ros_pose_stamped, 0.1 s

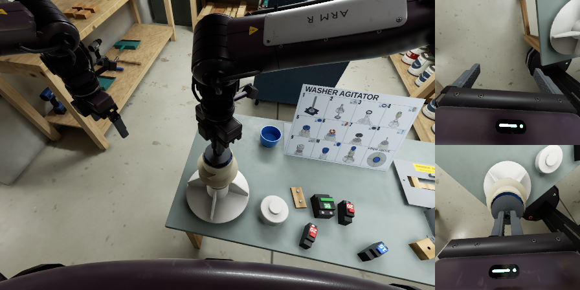R 432 20 1031, 0 0 -100, -74 -67 0, 11. L 502 340 1021, 0 0 -100, -50 -87 0, 110. Base. Camera 129 7 1464, 58 3 -81, 5 -100 0
right_pose: {position: {x: 0.4319, y: 0.0199, z: 1.0310}, orientation: {x: 0.914, y: -0.406, z: 0.000, w: 0.001}}
right_gripper: {position: 0.0113}
left_pose: {position: {x: 0.5019, y: 0.3401, z: 1.0215}, orientation: {x: 0.966, y: -0.259, z: 0.002, w: 0.001}}
left_gripper: {position: 0.1100}
base: {forward: 0.0000, left: 0.0000, turn_left: 0.000}

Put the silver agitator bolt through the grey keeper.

right_pose: {position: {x: 0.4312, y: 0.0188, z: 1.0295}, orientation: {x: 0.780, y: -0.626, z: 0.000, w: 0.002}}
right_gripper: {position: 0.0000}
left_pose: {position: {x: 0.5022, y: 0.3397, z: 1.0216}, orientation: {x: 0.966, y: -0.259, z: 0.001, w: 0.000}}
base: {forward: 0.0000, left: -0.0002, turn_left: 0.000}
